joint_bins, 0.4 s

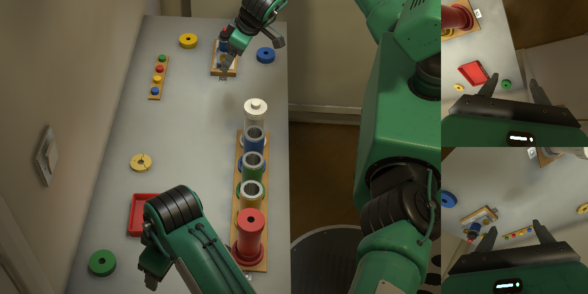R joints 105 60 -96 130 -99 86 -102, 502 -260 169, 34 -5 -94, 15 99 0, 80. L joints 121 79 -105 121 98 -91 28, 474 399 211, 17 -4 -99, 25 97 0, 71. Torso joints 543. Camera 267 815 1085, 15 -63 -76, -97 -24 1

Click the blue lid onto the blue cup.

117 178 126 128 116 117 86 186 128 128 128 128 128 128 128 163 128
